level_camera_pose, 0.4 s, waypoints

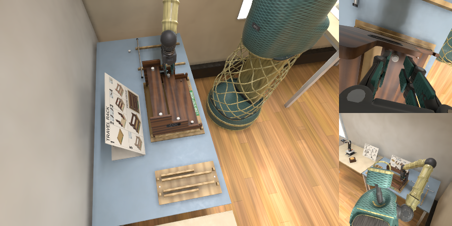R -7 881 806, -1 100 1, 99 1 17, 30. Base. Camera 1059, 0 87 49, 100 0 0
R498720451499600501599501517030 B500500500

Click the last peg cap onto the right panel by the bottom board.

R497715471500600501599500517030
